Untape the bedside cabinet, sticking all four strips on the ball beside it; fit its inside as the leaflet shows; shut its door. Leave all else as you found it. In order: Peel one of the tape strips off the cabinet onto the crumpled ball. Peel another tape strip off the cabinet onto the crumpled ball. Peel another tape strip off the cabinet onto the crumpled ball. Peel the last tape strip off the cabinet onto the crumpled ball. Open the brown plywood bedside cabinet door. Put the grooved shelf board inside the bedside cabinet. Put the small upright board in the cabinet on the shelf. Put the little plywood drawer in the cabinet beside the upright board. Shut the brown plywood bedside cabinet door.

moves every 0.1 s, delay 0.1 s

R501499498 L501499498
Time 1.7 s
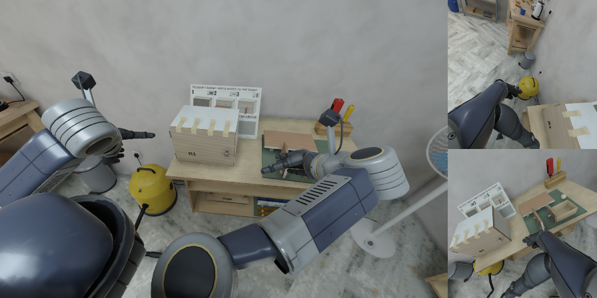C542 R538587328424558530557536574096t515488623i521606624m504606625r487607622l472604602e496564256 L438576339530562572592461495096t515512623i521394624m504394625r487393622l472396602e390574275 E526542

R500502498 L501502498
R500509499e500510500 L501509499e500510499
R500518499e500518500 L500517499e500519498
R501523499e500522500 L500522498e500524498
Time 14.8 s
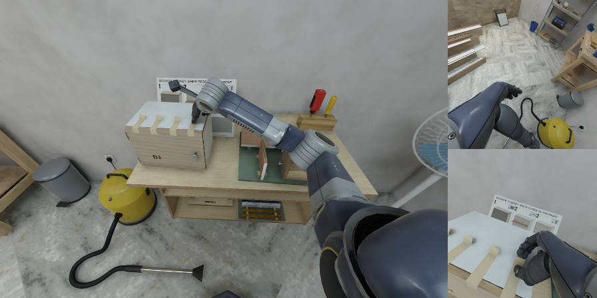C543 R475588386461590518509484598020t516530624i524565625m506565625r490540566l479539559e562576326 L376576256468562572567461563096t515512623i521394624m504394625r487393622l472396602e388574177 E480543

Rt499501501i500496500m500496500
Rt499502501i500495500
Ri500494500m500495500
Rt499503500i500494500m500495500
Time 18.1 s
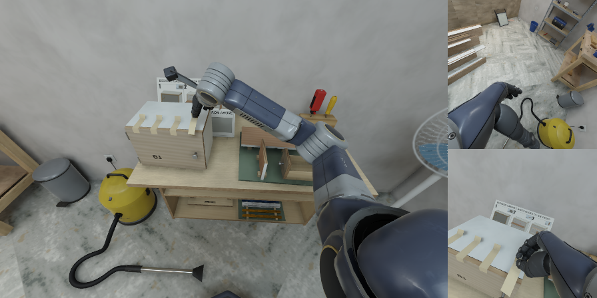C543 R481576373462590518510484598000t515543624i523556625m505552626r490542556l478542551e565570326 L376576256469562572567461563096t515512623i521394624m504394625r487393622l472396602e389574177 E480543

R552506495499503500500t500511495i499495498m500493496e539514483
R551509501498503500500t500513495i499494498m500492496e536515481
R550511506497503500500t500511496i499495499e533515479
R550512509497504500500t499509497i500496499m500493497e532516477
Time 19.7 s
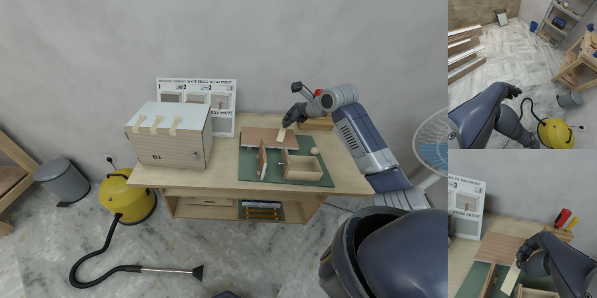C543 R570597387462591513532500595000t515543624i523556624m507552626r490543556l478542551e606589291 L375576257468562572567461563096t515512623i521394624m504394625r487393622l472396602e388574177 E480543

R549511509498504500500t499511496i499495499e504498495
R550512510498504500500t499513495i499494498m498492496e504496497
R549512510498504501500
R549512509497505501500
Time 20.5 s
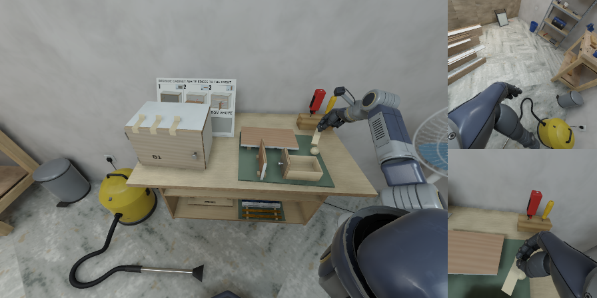C543 R612608395460591510542508591000t515543624i523555624m507552626r490543556l478542551e607584293 L375575257468562572567461563096t515512623i521394624m504394625r487393622l472396602e388574177 E480543

R535513501
R523509499500501500500
R510504498500501500500
R503500499t499511495i499496498m499493496
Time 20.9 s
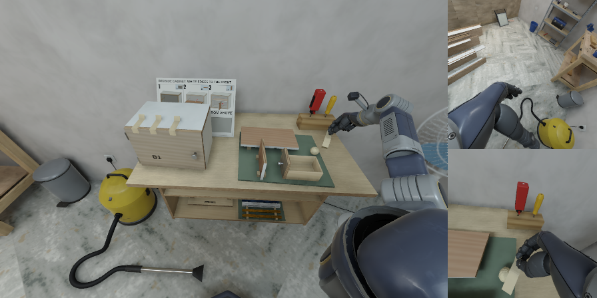C543 R622613396459591510542509590000t515543624i523555624m507552626r490543556l478542551e607581295 L375575257468562572567461563096t515512623i521394624m504394625r487393622l472396602e387574177 E480543

Rt499508497i500497499m499494497
hold
hold
hold
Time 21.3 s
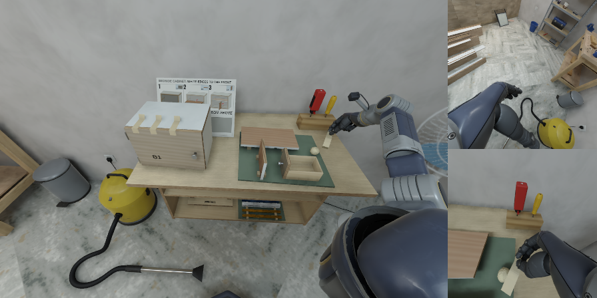C543 R623612396460591510543509590000t515542624i523556624m507552626r490543556l478542551e607581295 L375576257468562572567461563096t515512623i521394624m504394625r487393622l472396602e388574177 E480543

hold
R498499498
hold
hold
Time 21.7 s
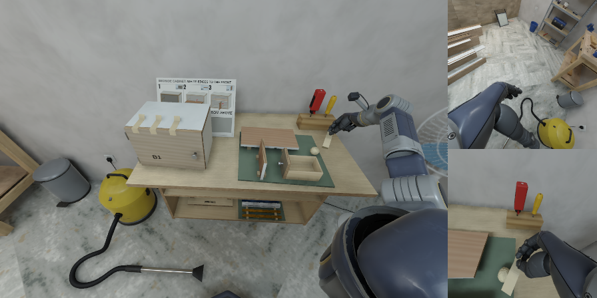C543 R622612396460591510543509590000t515542624i523556624m507552626r490543556l478542551e607581295 L375576257468562572567461563096t515512623i521394624m504394625r487393622l472396602e388574177 E480543

R499499499
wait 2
R493513504
R487526509
R488530510
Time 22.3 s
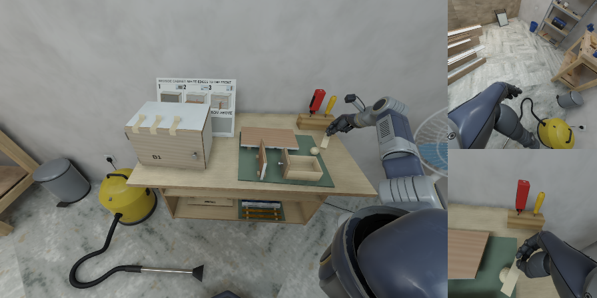C543 R620617397460591510543509590000t515542624i523556624m507552626r490543556l478542551e606582295 L375575257468562572567461563096t515512623i521394624m504394625r487393622l472396602e388574177 E480543

R494526510
R499522509
R502518508t499507498i499497499m499496498
R503510504t500502499i500499499m500498499
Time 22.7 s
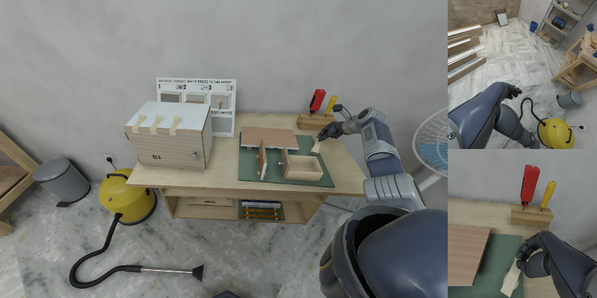C543 R618629402460591510543509590000t515542624i523556624m507552626r490543556l478542551e601585300 L375575256468562572567461563096t515512623i521394624m504394625r487393622l472396602e388574177 E480543

R501502501t500499500i500501500m500501500
Rt500498500i500502500m500502500
Rt500497500i500504500m500503500
Rt500496500i500505500m500504500
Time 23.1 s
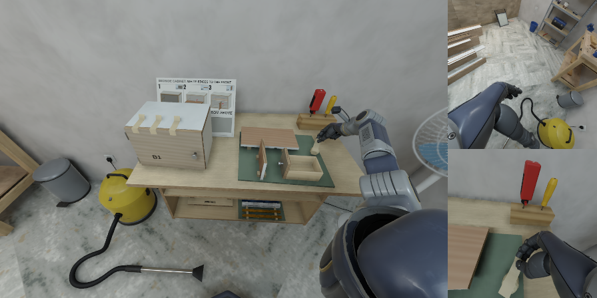C543 R619630403460591510543509590001t515540624i523558624m506554626r490543556l478542551e600585301 L375576256468562572567461563096t515512623i521394624m504394625r487393622l472396602e388574177 E480543

Rt500494500m500507499r500498503l500498504
Ri500501501r500497504l500499503
R500499499501500499500t500494501i500501501m500506500r500499505l501498506
R499497497505500494500t500488501i500509501m500512501r500499503l500500503
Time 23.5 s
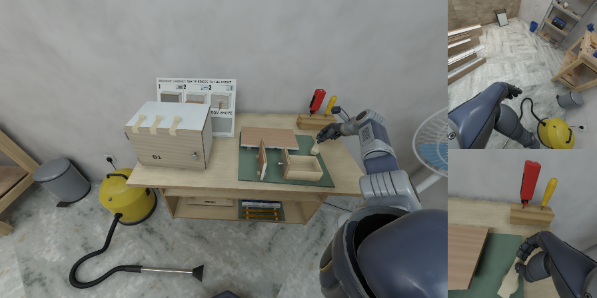C543 R619630403460591511543508590012t515534624i523561625m506561625r490540560l478540554e600586301 L375576256468562572567461563096t515512623i521394624m504394625r487393622l472396602e388574177 E480543

R496496494510501488500t500487500i500511500m500512500r500500502l500500503e512523470
R494496492512502486500m500509500r500500502l500500502
R493496492512502486500r500500502
R494496493512501486500r500500502
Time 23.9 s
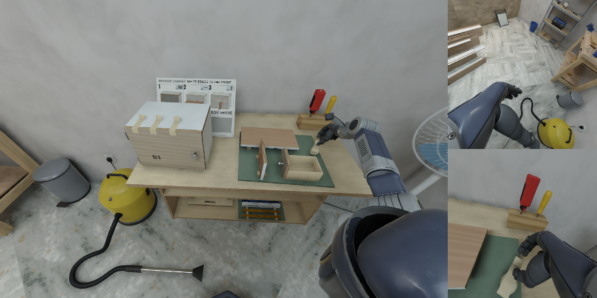C543 R618628401479594526545485588035t515522624i523572625m507572625r490541563l478540558e604596288 L375576256468562572567461563096t515512623i521394624m504394625r487393622l472396602e388574177 E480543

R494497494512501486500r500500502l501500501
R494497494513501486500r500500502
R494497494512501486500r500500502
R495498494511502488500l500499501
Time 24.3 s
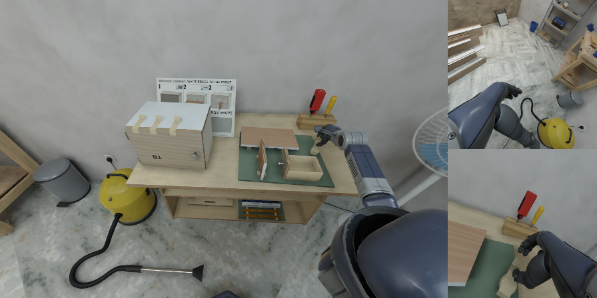C543 R616627400497591542541463583036t515521624i523572625m507572626r490540565l479540559e603604280 L375576257468562572567461563096t515512623i521394624m504394625r487393622l472396602e388574177 E480543

R496501494509501491500
R498505495505501494500
R499508497
R499506498500500500500
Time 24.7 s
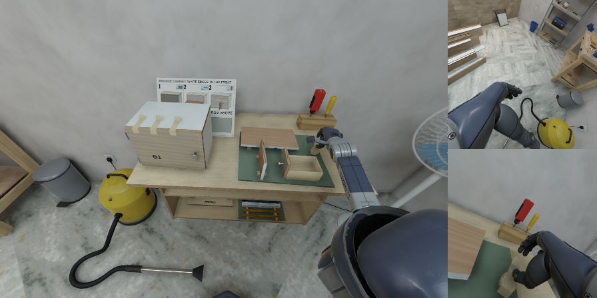C543 R615628398509586551537450578036t515521624i523572625m507572626r490540566l478539560e598612275 L375576257468562572567461563096t515512623i521394624m504394625r487393622l472396602e388574177 E480543

hold
Rt500499501
hold
Rt499497501
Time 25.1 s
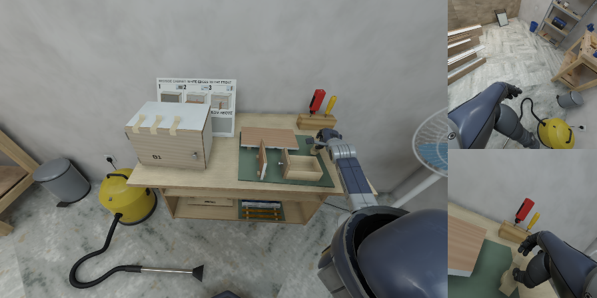C543 R615629398509586551537450578034t516524624i523572625m507572626r490540566l478539560e597613274 L375576257468562572567461563096t515512623i521394624m504394625r487393622l472396602e388574177 E480543

hold
R500499500t499496501
R499487500
R494474499t500502500i500497500m500495500e508491503
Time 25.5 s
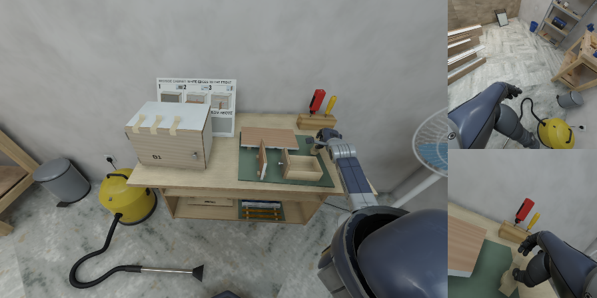C543 R615628398508586550537450578035t515522625i523572625m507572626r490540566l478539560e597613274 L375576257468562572567461563096t515512623i521394624m504394625r487393622l472396602e388574177 E480543

R480468499500499501500t500507499i500496500
R465470500499499501500i500496500m500494500
R455472500498499501500i500496500
R453473500498499502500i500499500m500498499
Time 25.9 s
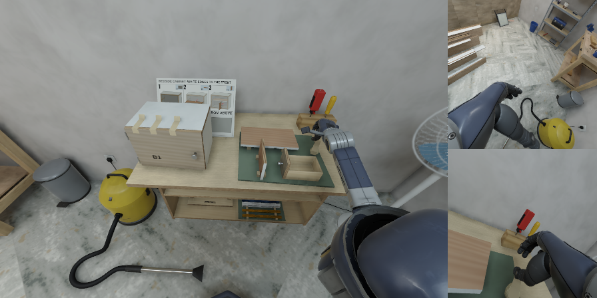C543 R604616398507586550537451579026t515527624i523568625m507567626r490540566l478539560e598611277 L375576257468562572567461563096t515512623i521394624m504394625r487393622l472396602e388574177 E480543

R452476499498498503500t501507498i500497499m500496498r500500498l501500498e497495517
R451478496498496503500t500501500i500499500m500498500r500499500l501500500e498493517
R450481494497495504500t501506499i500497500m500496500r500500499l500500499e497493517
R450482494497494505500t501509498i499495499m499495499r500500497l500500498e495492518
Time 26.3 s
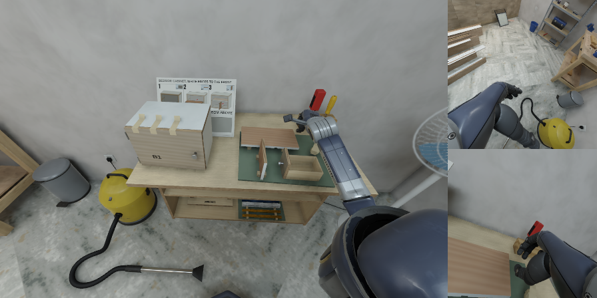C543 R582606397501588547536455582019t515531623i523566625m507564625r490540565l479539559e596609284 L375575257468562572567461563096t515512623i521394624m504394625r487393622l472396602e388574177 E480543

R450483494497494506500t500499500i500501500m500501500r500500501l500500501e494491520
R450484493496494506500t499495502i501501501m500504501e493490521
R450484493496494505500t499492502r500500502l500500502e491489523
R449484493496494505500e489489524
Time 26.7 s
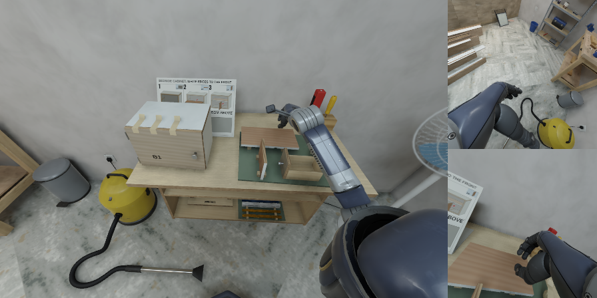C543 R557598394489590541531464588020t515530624i524565626m506565625r490540566l479539560e593604295 L375576257468562572567461563096t515512623i521394624m504394625r487393622l472396602e388574177 E480543

R449484493497494505500e487488524
R450483494497494505500e485487525
R450484494496494505500e483486525
R450485493496494505500e481486524
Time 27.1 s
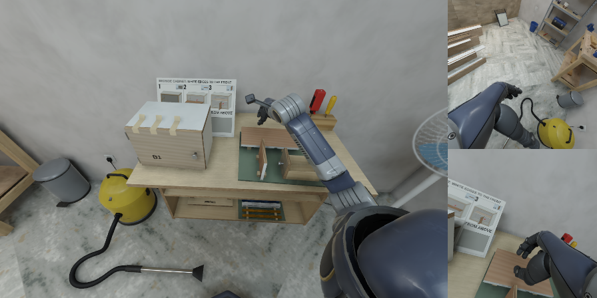C543 R534592391479591535525471592022t515528624i524565626m506565625r490540566l479539560e586599305 L376576256468562572567461563096t515512623i521394624m504394625r487393622l472396602e388574177 E480543

R450484493497494506500e479486523
R450484493497494506500e477486523
R450484494497494505500e475485522
R450484494497494505500e473485520
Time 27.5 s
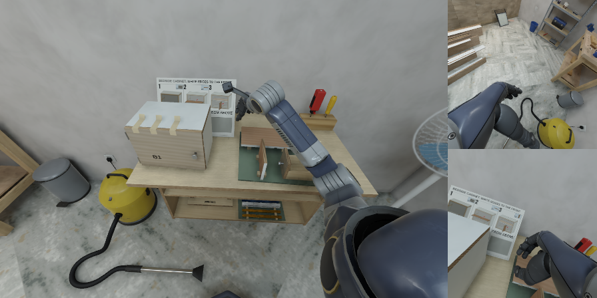C543 R512585388469591528519477595022t515528624i524565626m506565625r490540566l479539560e577592315 L376576256468562572567461563096t515512623i521394624m504394625r487393622l472396602e388574177 E480543

R449486495497494505500e471486518
R449489495497495504500e468485517
R448492497498497502500e466485515
R448494498499497501500e463485513
